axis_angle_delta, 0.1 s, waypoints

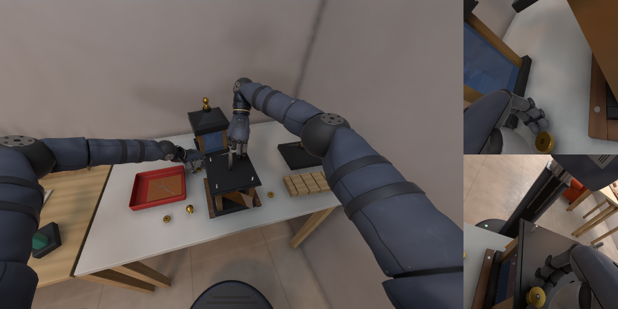R 561 -37 179, -1 1 -100, -99 15 1, 17, tips 15 29 124, 23 62 124, 5 61 124, -10 43 56, -22 42 51. L 614 158 15, 2 -1 -100, -78 63 -2, 33, tips 15 -24 124, 24 -72 126, 6 -72 125, -9 -40 66, -21 -39 59. Base. Head 0 45. Camera 132 1 592, 71 0 -71, 0 -100 0

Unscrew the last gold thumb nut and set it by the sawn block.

right position: 0.0 -0.2 0.0; rotation: -0.04 -0.04 1.00 13.5; gripper: 0.3; thumb: 0.1 1.6 -0.5; index: -0.1 -0.6 -0.2; middle: 0.0 -0.5 -0.2; ring: -0.1 0.0 0.0; little: 0.0 0.0 0.0
left position: -0.1 0.0 -0.1; rotation: 0.00 0.88 0.47 0.7; gripper: 3.9; thumb: -0.1 0.7 0.1; index: -0.1 0.0 0.0; middle: 0.0 -0.1 0.0; ring: 0.0 0.0 0.0; little: 0.0 0.0 0.0
base: 0.0 0.0 0.0
head: 0.4 0.6
